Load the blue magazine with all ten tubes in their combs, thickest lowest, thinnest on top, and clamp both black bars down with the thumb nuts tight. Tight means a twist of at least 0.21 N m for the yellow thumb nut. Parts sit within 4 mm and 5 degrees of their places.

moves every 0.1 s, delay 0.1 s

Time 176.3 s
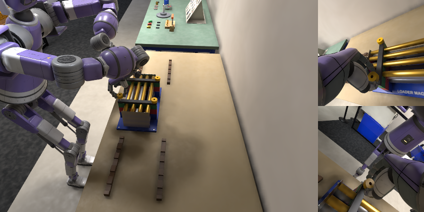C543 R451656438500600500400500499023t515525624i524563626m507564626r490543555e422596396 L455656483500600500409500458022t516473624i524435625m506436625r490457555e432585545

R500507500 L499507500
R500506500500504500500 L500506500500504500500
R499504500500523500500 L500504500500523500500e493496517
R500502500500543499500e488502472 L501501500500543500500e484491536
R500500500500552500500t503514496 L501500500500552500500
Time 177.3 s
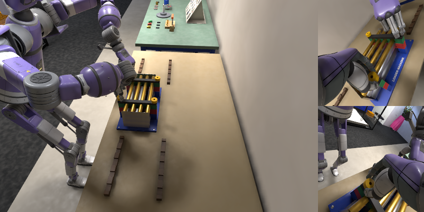C543 R451659439500600499461501592023t515526624i524563626m507564626r490543555e409598374 L455659483500600501427499568022t516473624i524435625m506436625r490457555e420581566

hold
hold
R499501501t502513497i498493498m499494498 L501501498t499488498i499507498m500504499
R499501503t501505499i499497499m500497499 L503502496t500495499i499503499m500502499
R499502505t500500499i500501500m500501500 L504502495t500499500i500499500m500499500
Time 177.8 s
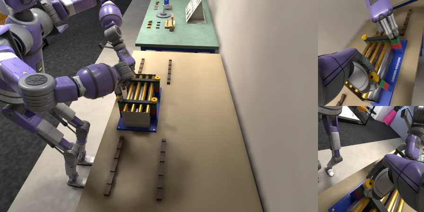C543 R451659439500600500466500594023t515525624i524563625m507563626r490543555e407598372 L456659483500600500431500572023t516475625i524436625m506437625r490457555e419579566

R497503506t500500499i501502500m500502500 L504502494t501499499i500497500m500497500
R489503507t500501500i501504501m500504501 Lt501498500i501496501m500496501
R482502508t501503500i500504500m500504500 L503501498t502497499i500496500m500496500
R485501515t502503500i500505500m500506500r500500501 Lt502497499i500494500m500495500r500500501
R494501523t502505500i500508500m500508500r500498505 L502501499t501497499i500494500m500493500r500502505
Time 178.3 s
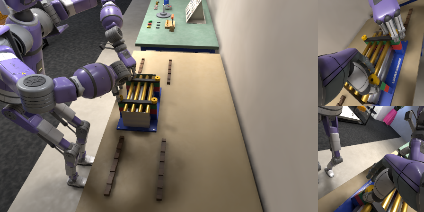C543 R446660442500600499466501594038t515513625i524566626m507567626r490543555e406598371 L457660481499600500431499572035t515483625i524432625m506433625r490457555e420580565

R505501526501500500500t499507499m500506500r500497506e513498515 L511501501r500502507
R513500522t493509499r500497507 L519501502i500498500r500502508e502505499
R518500509t491506499r500499506 L520500493t499493499e507508492
R518501496t491501500 L516500482t498490499r500500503e512504483
R511501484t496498500 L506500474t501488499r500500502e513501480
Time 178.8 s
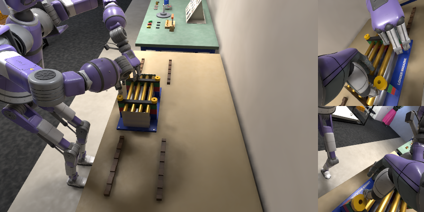C543 R450660451500600500466500594036t516522624i524574626m507574626r490540564e411598377 L463660481499600500431499572045t512487624i524427625m506427625r490460564e422581563

R503500477t498496501r500500501 L496500474t506489500
R494500476t501495501 L488500484
R486501481t505494501 L485500498t503500500
R482501492t508496501 L485500510t500503500
R483501504t509500500 L487500518t499504500
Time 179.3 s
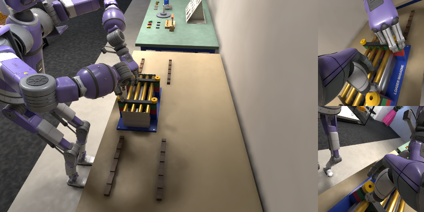C543 R449660440500600500466500594043t510515624i524574626m507574626r490540566e407598372 L459660473500600500431500572032t517474623i524427625m506427625r490460566e426582558

R490500516t506502500 L495501524t497508501
R497500523 L505502526t493511502
R506500524t500504500 L514502518t490510502e494496508
R514500521t496507500 L520501507t489505501e502495496
R519500509t494506500e511498514 L519501491t490498499e509496486
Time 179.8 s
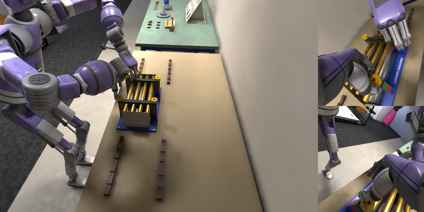C543 R446660449500600500466500594042t526516624i524574626m507574626r490540566e409599374 L459660482500600500430500572045t517487625i524427625m506427625r490460566e420582565

R518501495t491501500 L514501481t494496499e513498480
R510501484t493498500 L505500476t498494499
R503501476t494495500 L496500477t503493500
R495502474t498492500 L488500485t507493500
R487502479t503490501 L483500495t509497501
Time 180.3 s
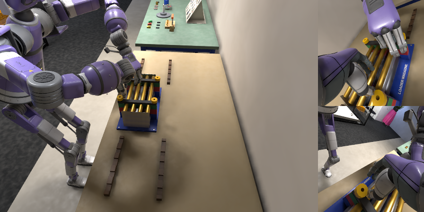C543 R452660445501600500466500594034t508524623i524574626m507574626r490540566e410598376 L463660473500600500431500572037t507479623i524427625m506427625r490460566e426582557

R482501490t508492501 L483501509t508500501
R483500503t510497501 L486501520t506503501
R490500515t507500501e503496503 L495502526t503508501
R497500523t504502500 L504502526t497512502
R506500524t501505500 L513502518t492512501
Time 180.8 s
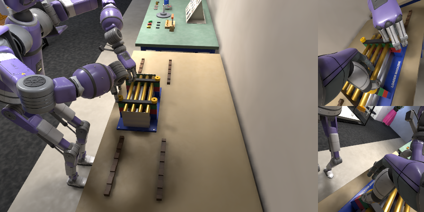C543 R445660444500600500466500594049t518510625i524574626m507574626r490540566e406598371 L457660479500600500431500572032t527474623i524427625m506427625r490460566e422583563

R514500521t496509500 L520502507t491508501e502495496
R519500509t494509500 L519501493t490499500
R519501496t492504500 L515500482t490493499
R511502484t493501499 L507500475t493487499
R504501475t492497500 L497500474t500484499
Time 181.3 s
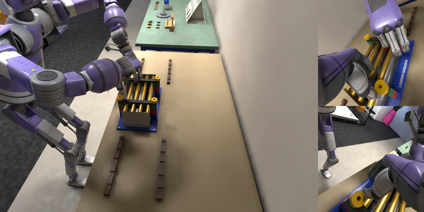C543 R451660450500600500466500594035t519524624i524574626m507574626r490540566e412599378 L464661478500600500431499572049t507491624i524427625m506427625r490460566e423581561

R495501473t495492501 L488500483t507487500
R487501478t501489502e486497483 L483500495t509493500
R482501490t506491501e489496487 L484500510t508498501
R483500504t509497501 L487500520t506502501
R489500515t508501500 L495502525t503506501
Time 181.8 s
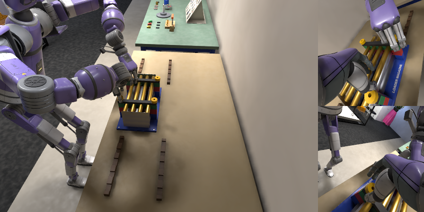C543 R447661441500600500466500594046t510513624i524574626m507574626r490540566e406598371 L458660474500600500431500572026t517468622i524427625m506427625r490460566e425583559

R497500523t506504500 L504503525t497513502e489496515
R506500525t503508500 L513503519t492516503
R513500522t498511499 L520502510t486515502
R519500510t495509500 L522502496t484506501
R520501499t490505500 L519501484t488496499
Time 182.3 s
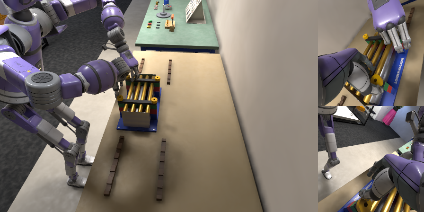C543 R447660451500600500466500594040t522519624i524574626m507574626r490540566e410599375 L461661482499600500430499572048t520490625i524427625m506427625r490460566e421581564

R512501494t493500500 L510500484t492490499
Rt493497500 Lt498487499
R500500499 Lt503488500
Rt498496500 Lt506491500
Rt501497500 Lt507493500
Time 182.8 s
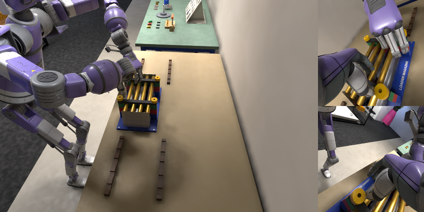C543 R451661450500600500466500594038t512520624i524574626m507574626r490540566e412600378 L464661478500600500431500572039t507481624i524427625m506427625r490460566e424582559

Rt502499500 Lt508495500
R500500498t503501501 L500500498t509498501
R500499490t502502501 L497500491t508501501
R500499480e493496490 L494500483t507503501
R494500476t503499500 L489500485t507505501
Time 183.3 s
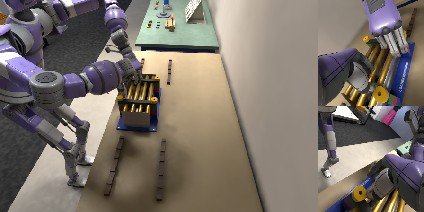C543 R452661447500600500466500594035t512524624i524574626m507574626r490540566e411600377 L464661475500600500431500572031t513473624i524427625m506427625r490460566e425582558

R487500478t507495501 L485500495500500499500t503505501
R482501489t511496501 L484500508t498503500
R481501503t512500500 L487499518t496502500
R487500515t508504500 L495500524e488497517
R496500523t504504499 L504502525t493506500
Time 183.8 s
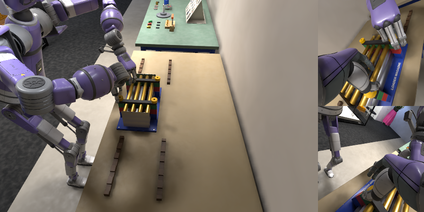C543 R445661442500600500466500594041t518518625i524574626m507574626r490540566e406599370 L457661477500600500431500572034t521476624i524427625m506427625r490460566e423583561

R505500524t499503500 L513502517t491505500
R513500520t495503500e514499517 L519501506t489501499
R518501508e511498514 L518500492t492496499
R517502496t493499500 L515500482t496495499
R511501485t495498500 L508500484t500495500
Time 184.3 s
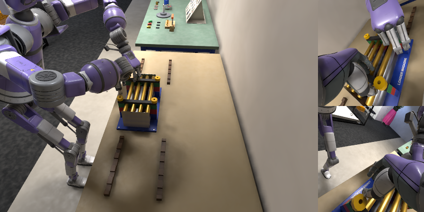C543 R450661451500600500466500594035t518524624i524574626m507574626r490540566e411598377 L463661480500600500431500572041t509484624i524427625m506427625r490460566e422582563

R503501477t496496500 Lt504495500
R495501476t499493501 Lt505496500
R487501479t503492501 Lt506497500
R483501489t507494501 Lt507498501
R482501501t509498501 Lt507500501
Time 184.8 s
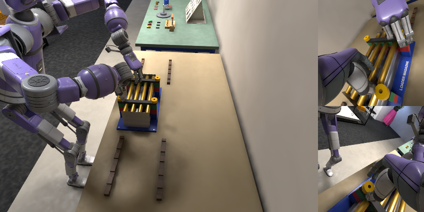C543 R449661441500600500466500594042t508517624i524574626m507574626r490540566e408599372 L465661477500600500431500572035t510477623i524427625m506427625r490460566e424582559

R487500514t507503500e501497501
R495500523t505506500e509497510 Lt507503501
R504499524t501509499 Lt508504501
R512499521t496512499 Lt508505501
R517499511t494509499 Lt508506501
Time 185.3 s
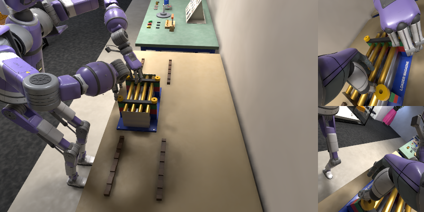C543 R446661449499600500467500594041t526518624i524574626m507574626r490540566e409599374 L465661477501600500431500572033t512475624i524427625m506427625r490460566e424581559

R517500499t492503500 Lt508507501
R509500495t493500500 Lt508508501
R503500497t493496500 Lt507508501
Rt495496500 Lt508509501
Rt500497501 Lt508509501
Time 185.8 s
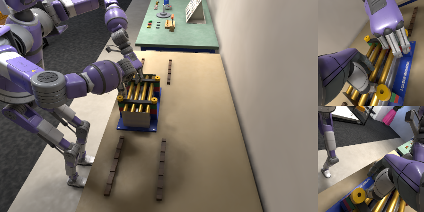C543 R452661450500600500466500594036t513523624i524574626m507574626r490540566e412600378 L465661477501600500431500572035t514477624i524427625m506427625r490460566e424581559

R499500500t502498501
Lt508510501
Lt508510501
R498500499 Lt508511501
Rt502499500
hold
Lt509511500
Rt503498500
R499499495 L494501495t509512500
R499499485t504498500 L492501487
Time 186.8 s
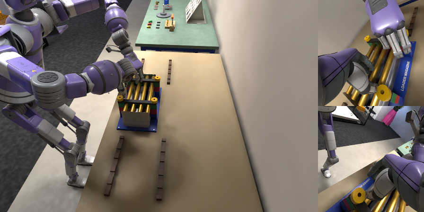C543 R452661450500600500466500594037t513522624i524574626m507574626r490540566e412600378 L466661477501600500431500572036t515478624i524427625m506427625r490460566e424581559

R497499476 L487501483t509512501
R490500475t507494501e487496483 L481501489
R483501483t509495501 L481501502
R481500497t511499501 L485500515
R487496505500497500500t505502500 L491500521t494494499e488497519
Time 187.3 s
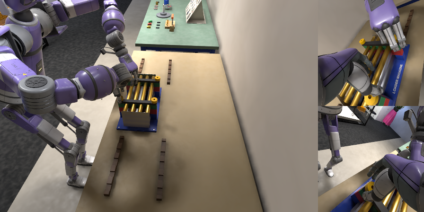C543 R447661440500600500466500594042t517517625i524574626m507574626r490540566e407599371 L458661474500600500431500572048t523490625i524427625m506427625r490460566e425583558

R494489504500489500500t498503500 L499501523t492491499
R501486499500483501500t496503500 L503497518500496501500t494491499
R508491495500481501500t496502500 L504488510500489500500t493492500
R513497494500481500500t496501500e515498519 L501486503500484500500t495492499
R513500493500481500500e515498520 L497492500500481500500t497493499
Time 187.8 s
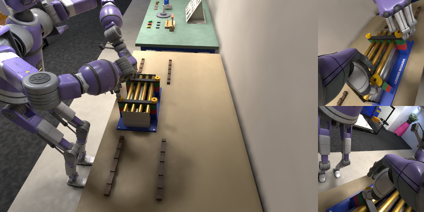C543 R447657440500600501443500582039t516520625i524574626m507574626r490540566e409598374 L458658483500600500423500564040t515482624i524427625m506427625r490460566e420582566

R511500494499476500500e516499524 L495497500500480500500
R506500497499467500500e518500529 L494499501501481500500t501500500
R502499500499460500500e518498532 L495499501501477500500t501502501
R500500501499457500500 L497500500500467500500t502503501
R500504500500461500500 L499500499500460500500e520502467
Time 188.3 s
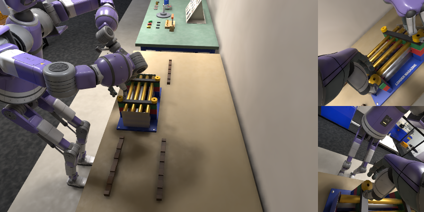C543 R451656438500600500407500537039t515520625i524574626m507574626r490540566e418597388 L455657483500600500404500527036t514478624i524427625m506427625r490460566e423583563

R500512500500471500500 L500500499500457500500
R500513500499482499500e504502513 L500503499501462500500
R500508500 L500512500501470500500
R500502500500498500500t500506500i499493500m500494500 L500515500501481500500t500495500i500504500m500504500
R500502500 L500510500
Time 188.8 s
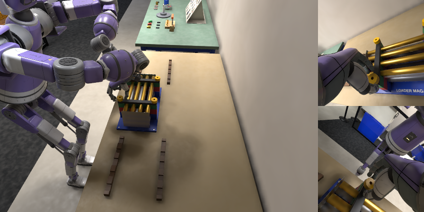C543 R451661438500600500400500499038t515520625i524573626m507574626r490540566e422598397 L455660483500600500408500461037t515479624i524427625m506427625r490460566e431587546

Rt500506500i500493500m500494500 L500502500500498500500t500495500i500504500m500504500
Rt500505500i500493500m500494500 Lt500495500i500504500m500504500
Rt500501500i500493500m500494500 Lt500501500i500504500m500504501
Ri500498499m500494499 Li500504500m500504500
R500501500t501512497i499493498m499495498r500500499 Li500504500m500502500
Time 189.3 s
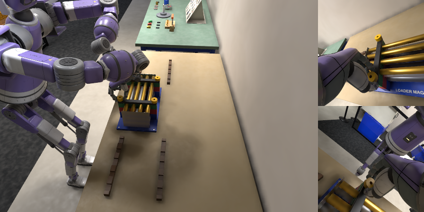C543 R451661438500600500400500499025t515525625i524564626m507565626r490540566e422599397 L455661483500600500409500458027t515476625i524434625m506434626r490460566e432589544

Rt502525492i498488496m499490495r500500497 Li500505500m500499500
R500501500500510500500t504535486i497482494m499485493 L500501499500511500500t500494499i499502499m500503499
R500500500500532500500m499485493r500500497 L500501499500533500500t501481495i498507497m500508497r500500498e489493527
R500500500500549500500i497482493r500500497 L499500500500549501500t502472491i498512496m500513495r500500497
R500500500500554500500e480501460 L500500501500554500500t502468488i498514495m499514494e477489544
R500500500500545500500r500500497 L500500501499545499500r500500497
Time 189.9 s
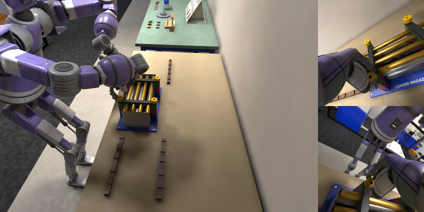C543 R451661438500600500408500540021t514528624i524563626m506564625r490540562e419600389 L455661483499600500400499499022t517473624i523437625m506435625r490460564e428587554

R500500500501523500500 L500499501499522500500i498514495m499515494r500500497
Ri497483494m500485493r500501497 L501499501500506500500
Lt500471488r500500497
hold
Rr500501499
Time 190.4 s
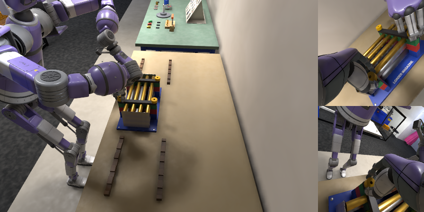C543 R451661438500600500432500573020t514528624i525563626m506564625r490541558e413600380 L455661483500600500408500539020t517472624i524437625m505436625r490460560e423584562

Lt499471488m501515493r500499498
hold
Ri496482493r500501499
L501499501t498470488r500499499
hold
